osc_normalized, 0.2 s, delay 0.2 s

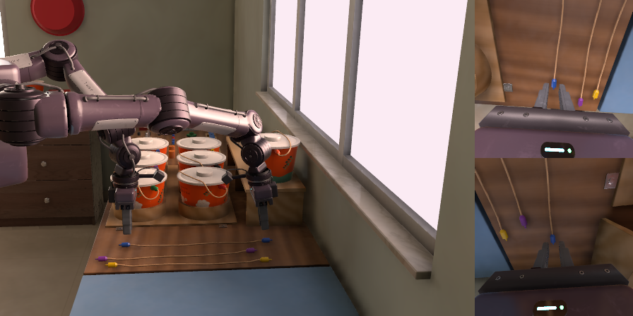R 673 -350 57, 10 -8 -99, 63 78 0, 20. L 384 -116 56, -1 0 -100, -64 -77 0, 20. Base. Camera -374 -1247 644, 69 66 -28, 70 -72 2

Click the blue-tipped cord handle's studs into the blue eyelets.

[0.001, -0.004, 0.002, 0.000, 0.000, 0.000, 0.64, 0.000, 0.000, 0.000, 0.000, 0.000, 0.000, 0.64, 0.000, 0.000, 0.000]
